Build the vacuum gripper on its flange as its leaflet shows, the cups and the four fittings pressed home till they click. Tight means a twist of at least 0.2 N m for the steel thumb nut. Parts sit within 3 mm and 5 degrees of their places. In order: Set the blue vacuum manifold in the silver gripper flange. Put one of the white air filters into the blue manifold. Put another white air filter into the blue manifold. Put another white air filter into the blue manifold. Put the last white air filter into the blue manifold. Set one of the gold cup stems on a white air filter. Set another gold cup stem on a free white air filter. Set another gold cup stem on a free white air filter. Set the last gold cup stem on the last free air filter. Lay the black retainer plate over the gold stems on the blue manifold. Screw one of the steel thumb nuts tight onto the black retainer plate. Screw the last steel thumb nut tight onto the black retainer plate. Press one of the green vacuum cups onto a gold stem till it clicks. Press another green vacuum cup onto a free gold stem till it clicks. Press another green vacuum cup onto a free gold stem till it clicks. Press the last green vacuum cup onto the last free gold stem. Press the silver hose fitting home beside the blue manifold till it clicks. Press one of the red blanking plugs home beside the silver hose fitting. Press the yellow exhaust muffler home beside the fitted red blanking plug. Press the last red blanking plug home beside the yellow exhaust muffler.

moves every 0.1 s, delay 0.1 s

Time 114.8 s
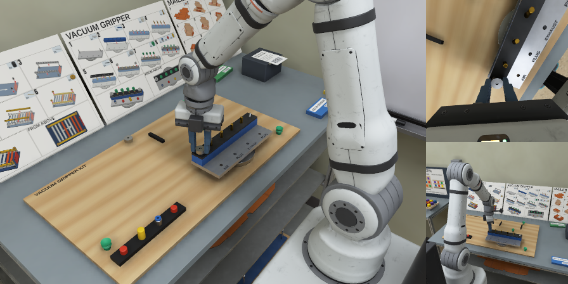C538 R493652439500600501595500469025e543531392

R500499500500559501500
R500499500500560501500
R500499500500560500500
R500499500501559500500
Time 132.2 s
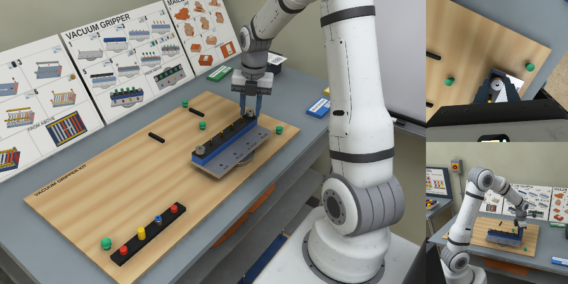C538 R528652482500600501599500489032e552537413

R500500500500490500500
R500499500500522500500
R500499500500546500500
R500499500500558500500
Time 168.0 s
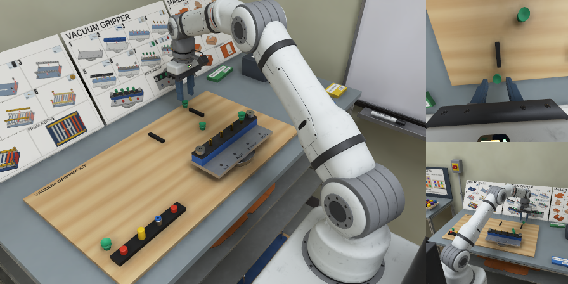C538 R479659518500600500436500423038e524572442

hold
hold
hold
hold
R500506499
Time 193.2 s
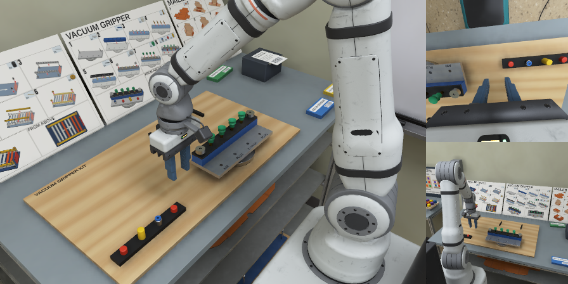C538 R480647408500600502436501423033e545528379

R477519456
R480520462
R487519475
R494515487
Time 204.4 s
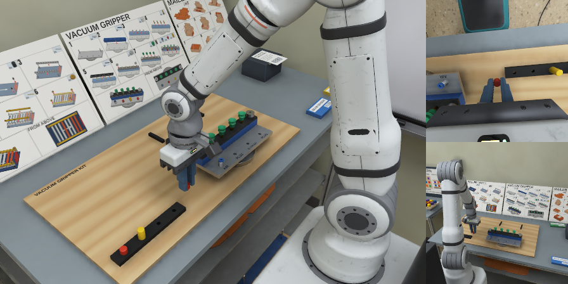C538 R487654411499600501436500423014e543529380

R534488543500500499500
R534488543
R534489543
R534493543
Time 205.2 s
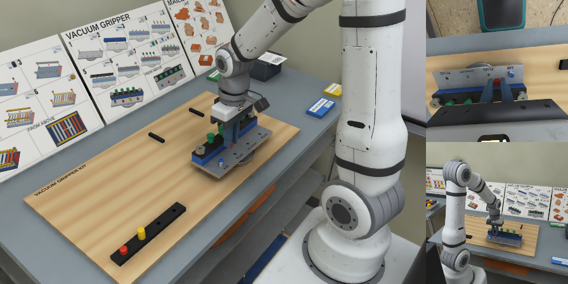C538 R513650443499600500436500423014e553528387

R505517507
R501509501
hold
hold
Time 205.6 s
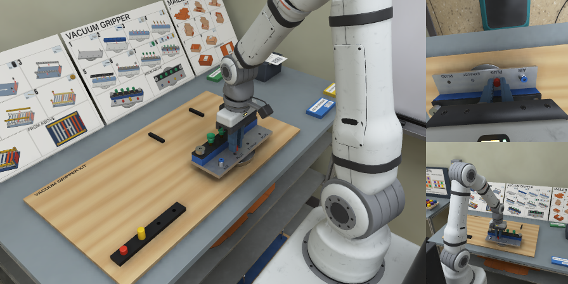C538 R516656446500600501436501423014e551530393

hold
R500502500
R500504500
R500505500
R500505500
R500505500
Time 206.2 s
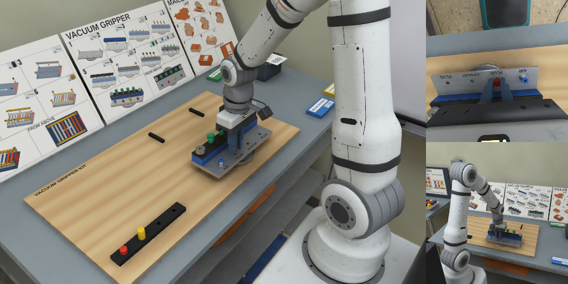C538 R516658446500600501436501423014e550530394

R500505500
R500503500
hold
hold
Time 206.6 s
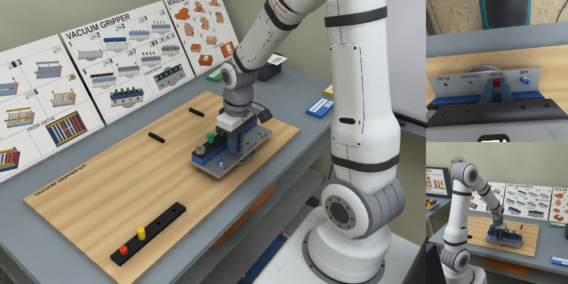C538 R516659446500600501436501423014e549530395

R500502500
R500504500
R500506500
R500507500
R499504500
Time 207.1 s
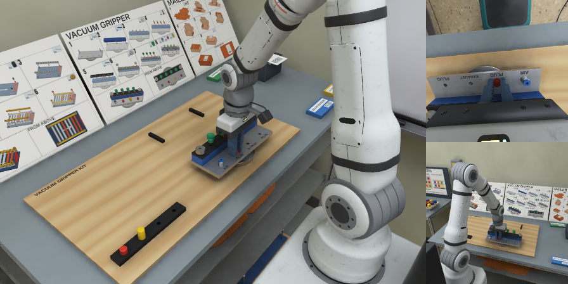C538 R516660446500600501436501423014e549530396

R499502500
R500500500
R500498500
hold
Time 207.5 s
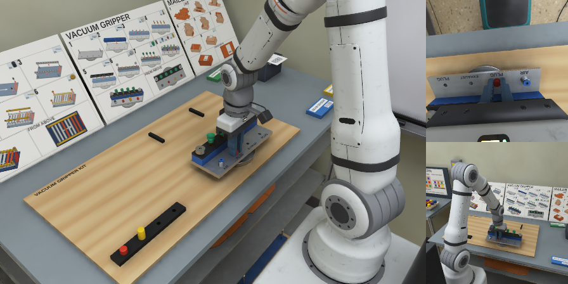C538 R516660446500600501436501423014e549531396

hold
R499498500500500500512
hold
R500498500
hold
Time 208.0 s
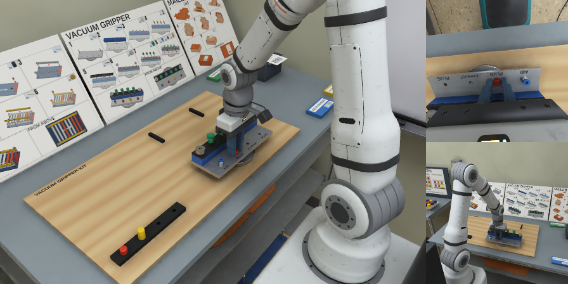C538 R516659446500600501436501423025e549530395

hold
hold
R500491500
R498483498500500500506
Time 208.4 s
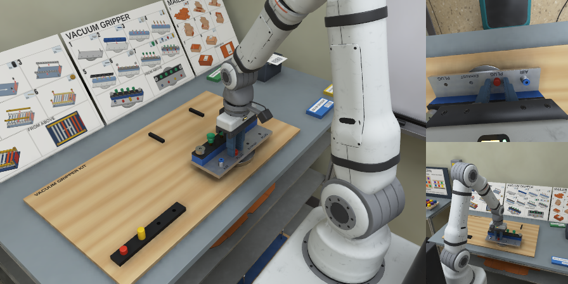C538 R516659446500600501436501423026e549530395

R489478487
R479480474
R471487463
R468495459
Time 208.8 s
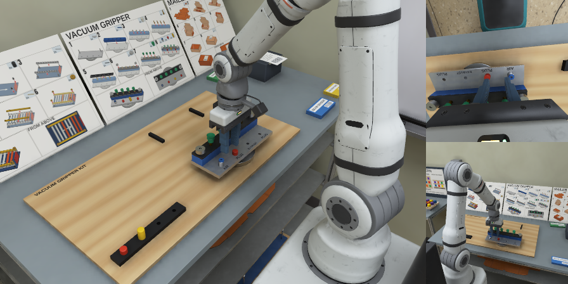C538 R510651440500600501436501423032e552528388

R466501457
R465502457
R465501457
R465501457
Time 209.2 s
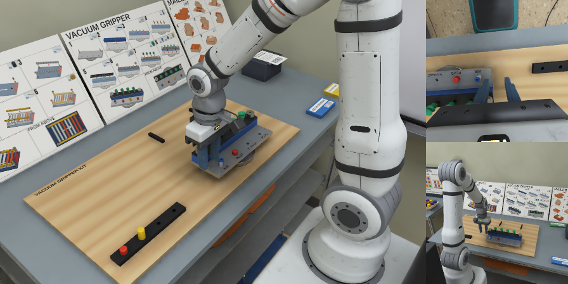C538 R497651423500600501436501423032e550528382

R465502457
R465502457
R465502457
R465501458
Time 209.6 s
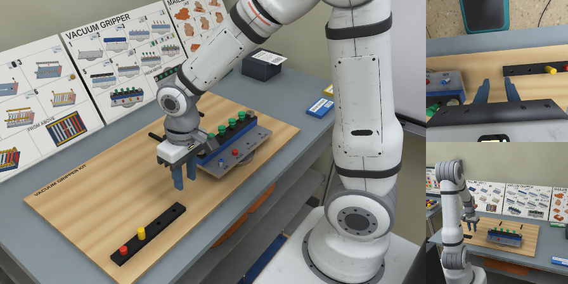C538 R483651406500600501436501423032e545528379

R465502457
R465502458
R467505460
R471506465
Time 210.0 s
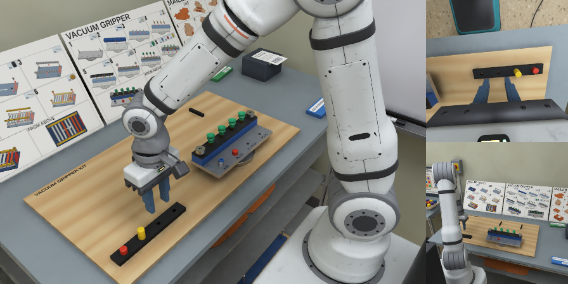C538 R469652389500600501436501423032e537530375

R481509476
R490510488
R497507497
R499503499
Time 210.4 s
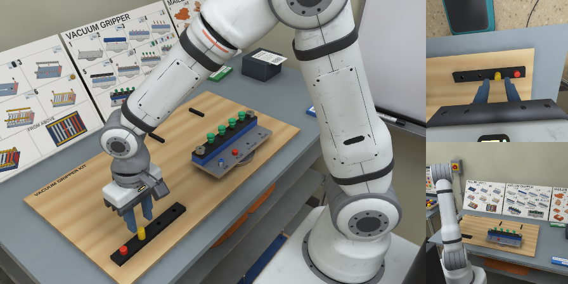C538 R462655380500600501436501423032e529533373

hold
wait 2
R500504500
R500508500
R500513500
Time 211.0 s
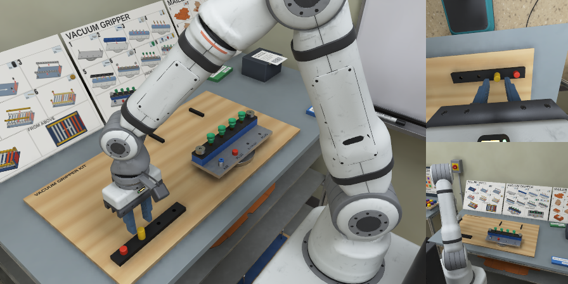C538 R462656380500600501436500423032e528533373

R501515500
R501515500
R500511500
R500507500
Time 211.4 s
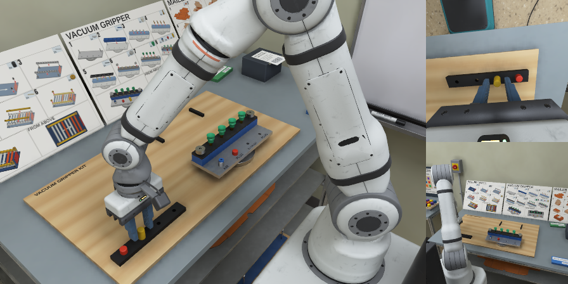C538 R462662380500600500436500423032e524535373

hold
R500501500
hold
R500500500500500500468
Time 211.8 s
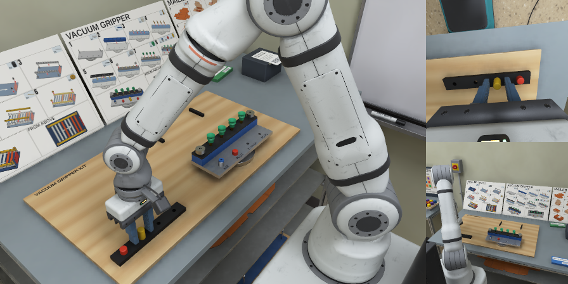C538 R462664380500600501436500423032e523536373

hold
hold
hold
hold
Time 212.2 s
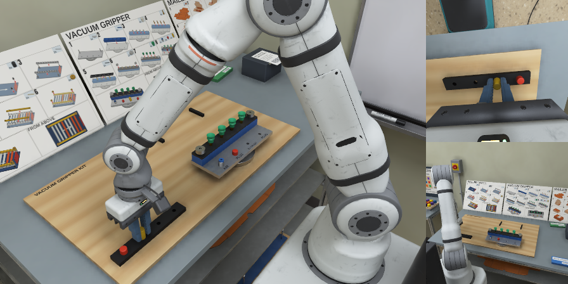C538 R462664380500600501436500423015e523536373

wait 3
R500490500
R502480502
R511471513
R521471526
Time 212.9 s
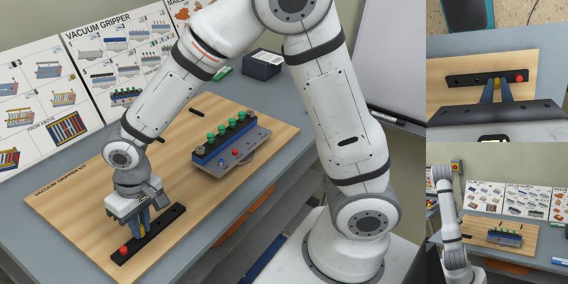C538 R462660380500600501436500423014e526534373

R530478538
R535487543
R538493546
R538494547
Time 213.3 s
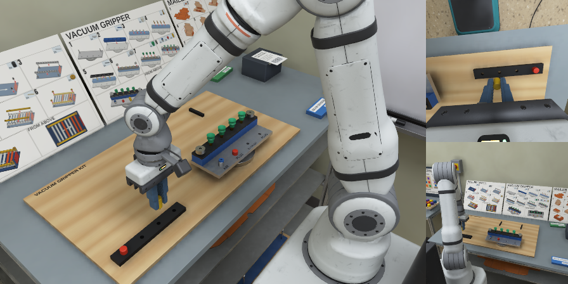C538 R473651394499600500436500423014e539529376

R538494547
R538495547
R538495547
R538495547
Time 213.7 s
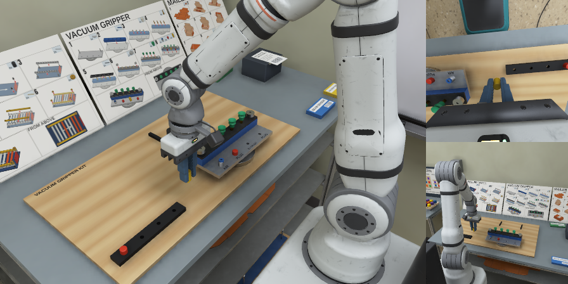C538 R488649412499600500436500423014e548527379

R538494547
R538495547
R538495547
R538496547
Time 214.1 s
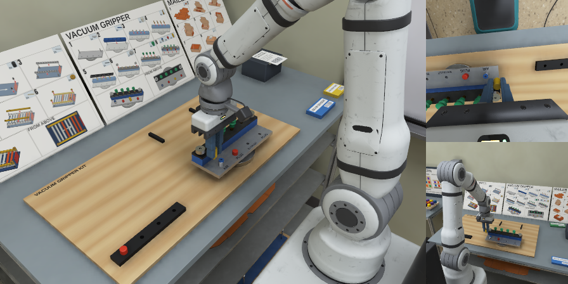C538 R503647431499600500436500423014e554527382

R538499547
R537505546
R531515540500500500500
R524524532
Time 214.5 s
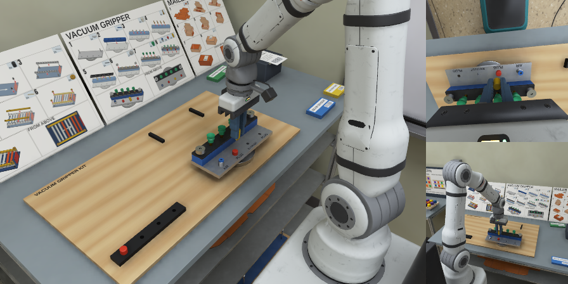C538 R518646449499600500436500423014e555528388

R514525519
R506519508
R501510501
hold
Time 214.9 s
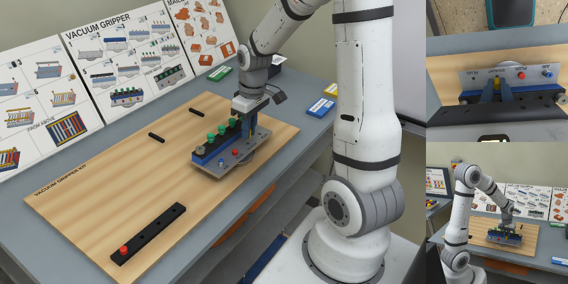C538 R525655458499600500436500423014e554531398

hold
R500500500
hold
R500501500
R500503500
R500504499
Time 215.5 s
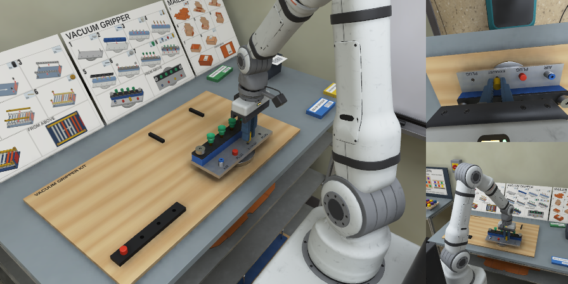C538 R525656458499600501436500423014e553531399

R500505500
R500505500
R501505500
R500504500
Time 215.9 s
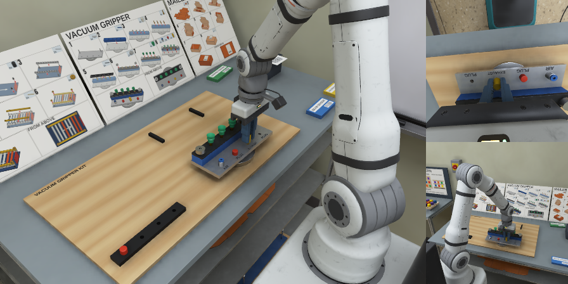C538 R525658458499600500436500423014e552531400

hold
hold
R500500500
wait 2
R500502500
R500504500
R500506500
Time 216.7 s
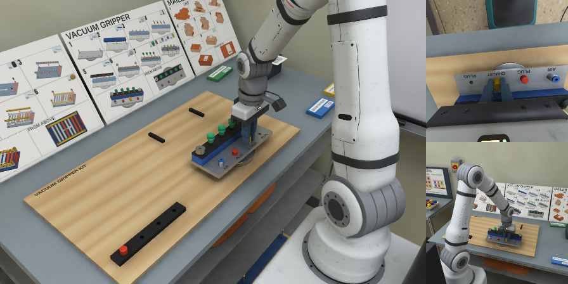C538 R525659458499600501436500423014e552532401

hold
R500504500
R500502500
R500500500
R500498500
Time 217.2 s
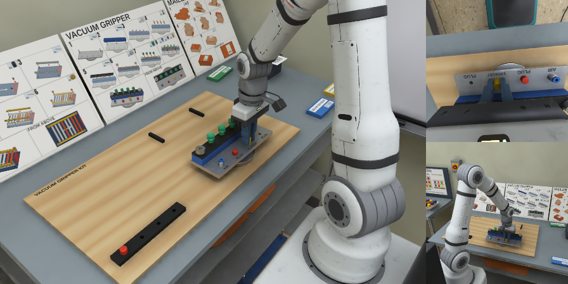C538 R525659458500600501436500423014e552532401

hold
hold
R500498500500500500512
hold
R500498500
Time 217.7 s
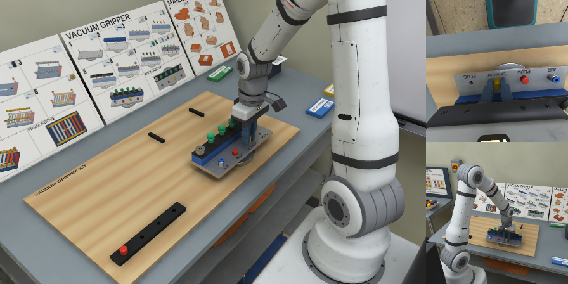C538 R525659458500600501436500423017e552532401

hold
hold
hold
R500491500
R498481498500500500506
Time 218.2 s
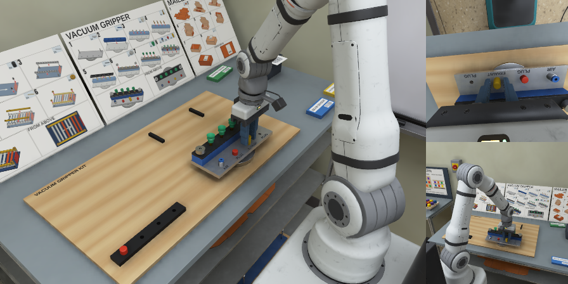C538 R525658458500600500436500423026e552532401

R490472487
R480472475
R471480464
R466490458
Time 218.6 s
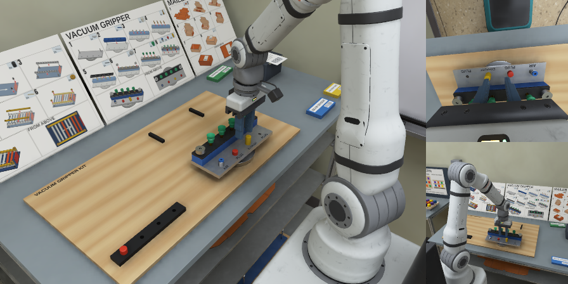C538 R520648451500600501436500423032e555529392

R463497455
R463500454500500500500
R463501453
R463502454
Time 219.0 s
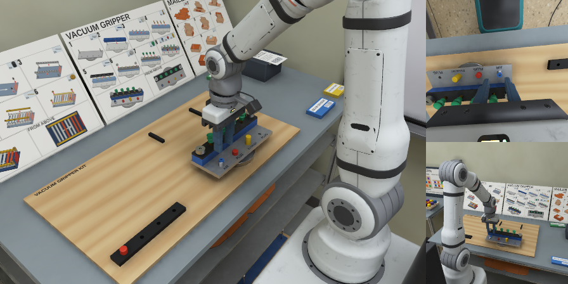C538 R506647434500600501436501423032e554527383

R463503454
R463504454
R463505454
R463506454
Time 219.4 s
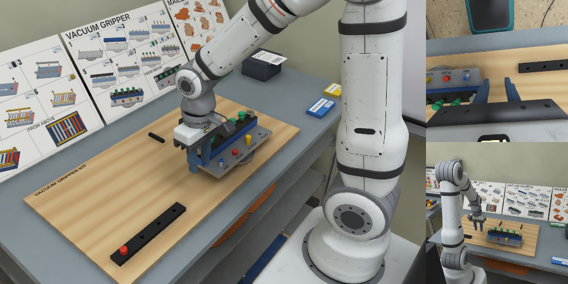C538 R491648415500600501436501423032e550527379

R463506454
R462506454
R462508455
R462509455
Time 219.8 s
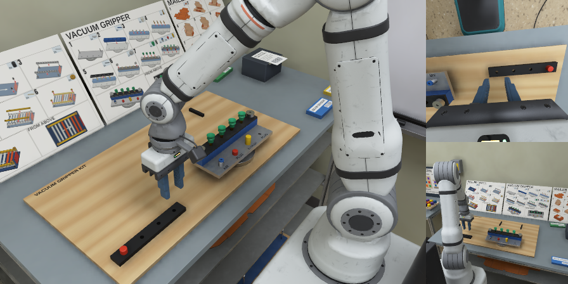C538 R476650397500600501436501423032e543528377

R463510455
R464510455
R466512458
R470514463
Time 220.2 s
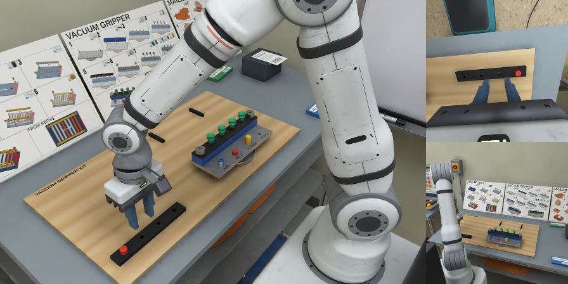C538 R461654379500600501436501423032e531532373

R480514476
R489513488
R496508496
hold
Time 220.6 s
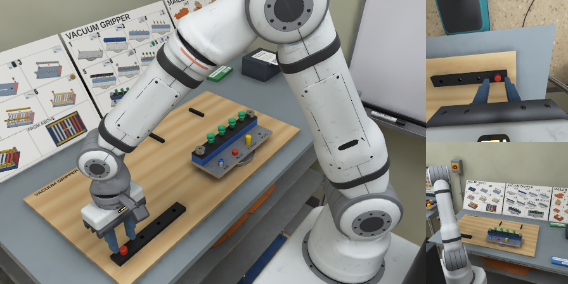C538 R454659370500600501436500423032e522536369

hold
hold
hold
R500505501
R500509501
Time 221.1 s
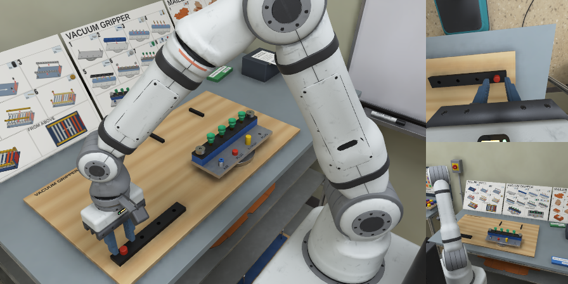C538 R454659370500600500436500423032e521536369

R500512501
R500511500
R501508500
R500504500
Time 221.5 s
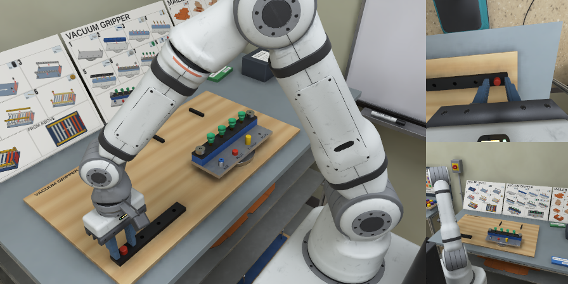C538 R454664371500600500436500423032e518538369

hold
R500500500
R500500500500500500468
hold
